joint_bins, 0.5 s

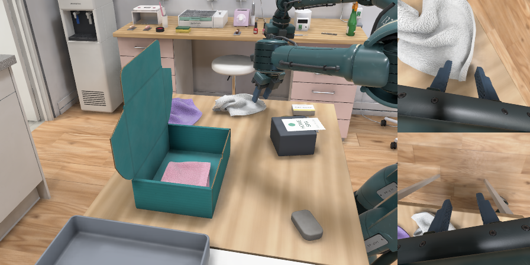R joints 101 48 -107 77 -84 78 -102, 561 -325 949, 9 0 -100, -76 -64 -7, 46. L joints 84 -5 -104 70 68 -63 60, 520 -120 847, 35 -14 -92, -39 -92 -1, 44. Torso joints 381. Base. Camera -13 1018 1411, 51 -70 -50, -82 -57 -3

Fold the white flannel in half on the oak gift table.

128 128 128 128 128 128 128 107 120 126 125 121 122 134 127 94 128 128 128 128
